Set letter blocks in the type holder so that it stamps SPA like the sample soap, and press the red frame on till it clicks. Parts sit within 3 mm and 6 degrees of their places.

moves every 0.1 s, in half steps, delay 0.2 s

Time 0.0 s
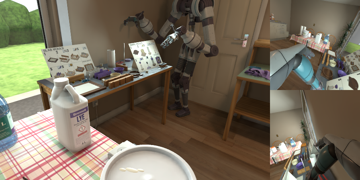C523 R485534792504561421407473474119t521486652i530630654m506630655e576583896 L560571680425566497505511599119t521513652i530370654m506370654e699595737

hold
L491504496501500498500
L478508490505500496500
L456514482509502494500
L438518474512502494500e434498462
L422522466513502492500e416494457
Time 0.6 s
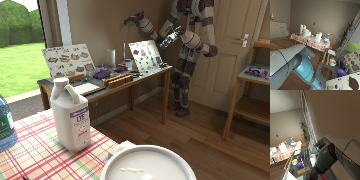C523 R485533792504561421407473474119t521486652i530630654m506630655e577583896 L557572679426567498505508600119t521514652i530370654m506370654e696595735

L411524460514502490500e404490456
L406524460516502491500e397486459
L405524459516502491500e398482461
L405524459517504490500e398476461
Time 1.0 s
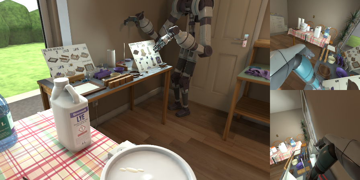C523 R485533792504561421407473474119t521486652i530630654m506630655e576583896 L539578671430572507507497600119t521514652i530370654m506370654e679594727

L403522458517506490500e396468460
L405528459518506488500e398462461
L405530459519508486500
L405528459519510486500
